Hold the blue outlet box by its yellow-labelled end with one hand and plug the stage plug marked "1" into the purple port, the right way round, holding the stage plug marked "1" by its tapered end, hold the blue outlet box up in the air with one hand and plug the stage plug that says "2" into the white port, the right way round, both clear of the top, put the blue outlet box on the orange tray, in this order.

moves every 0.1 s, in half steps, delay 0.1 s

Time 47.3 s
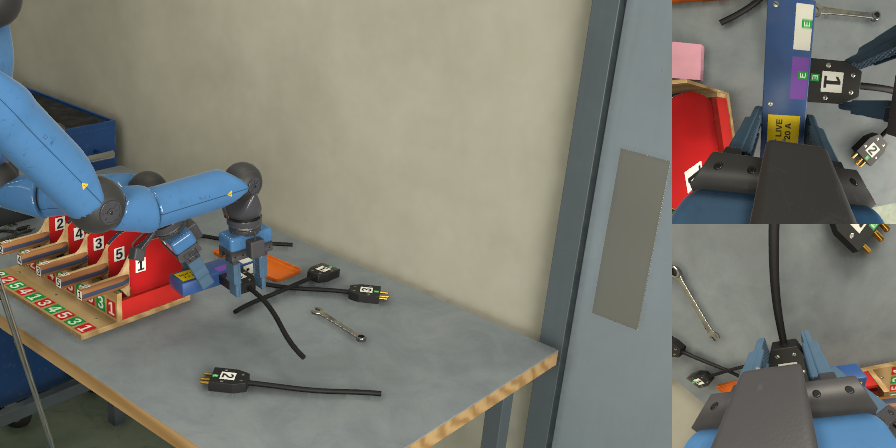C522 R467716688507600503420507440048e406651631 L442716699541588524551500414059e339670699

R491498511503500503500 L514494489496502494500
R492498507503502503500 L510496492497496497500
R494498504501502503500 L509496495497494497500
R497498501 L504496500499492497500
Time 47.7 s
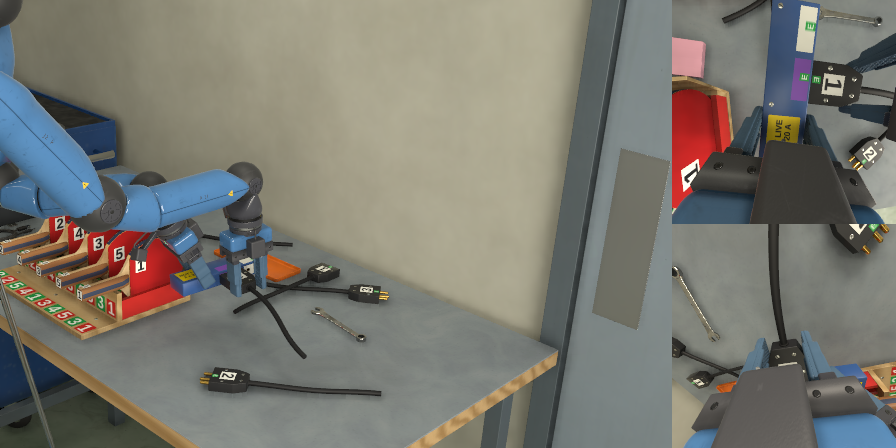C522 R467716688506600503420507440048e406651631 L443716699540588525555499417058e340670699

R499498497500502500500 L500498504501492498500
R500498496 L497498503500494500490
R502498495498500499500 L497500503
hold
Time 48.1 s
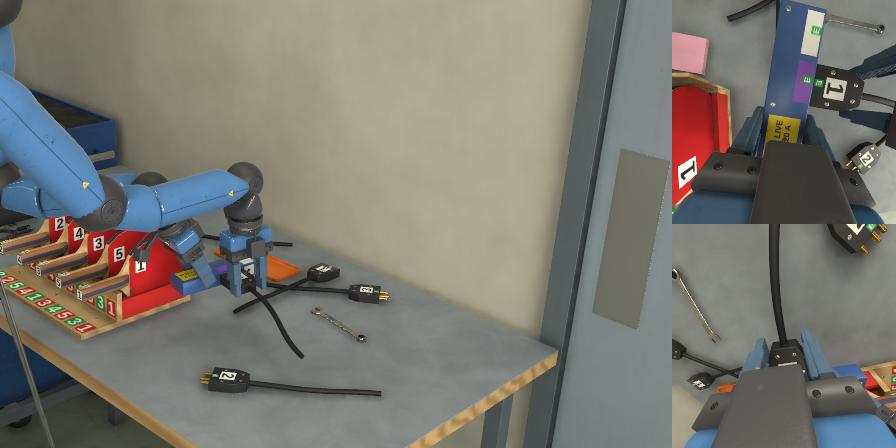C522 R467716688506600502420506441048e406651631 L443716700540588526559498419056e341670698

R502498496500500500510
R498498499 L497498503502498501500
R498498499 L498498499502500501500
R498498499
hold
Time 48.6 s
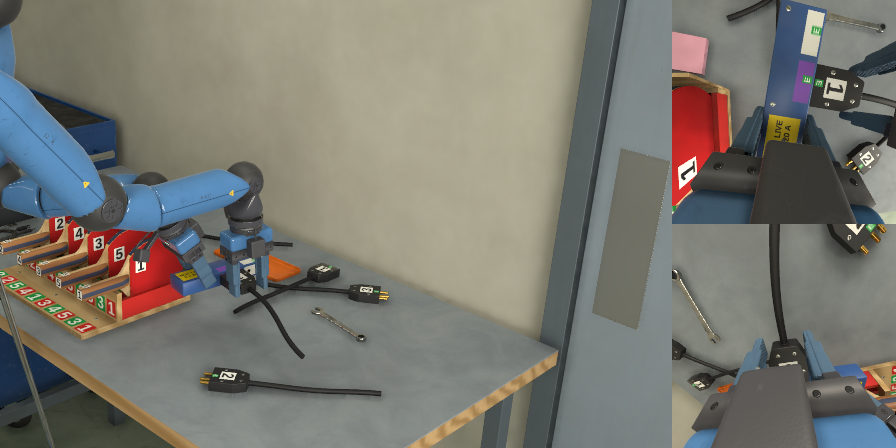C522 R467716688506600502419506441058e406651631 L443716700539588526559498419056e341670698

hold
hold
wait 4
R498498499 L498494499
hold
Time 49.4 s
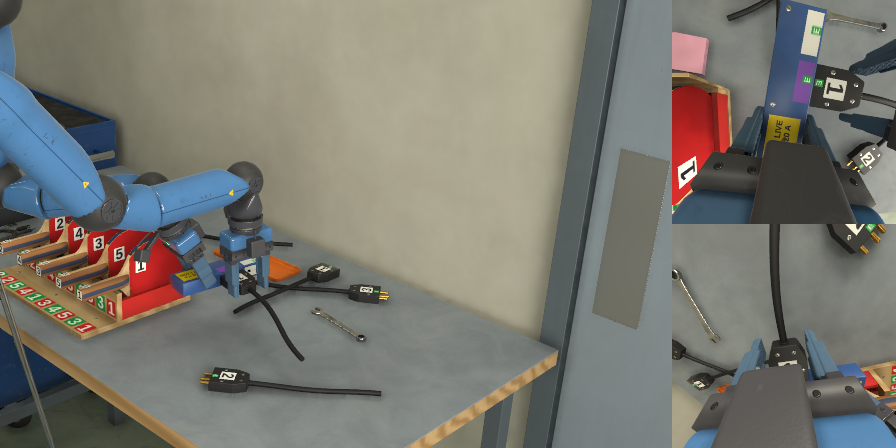C522 R467716688506600502420506441058e406651631 L443716700539588526559499419056e342670698

hold
hold
R499490497
R500480496502500501500
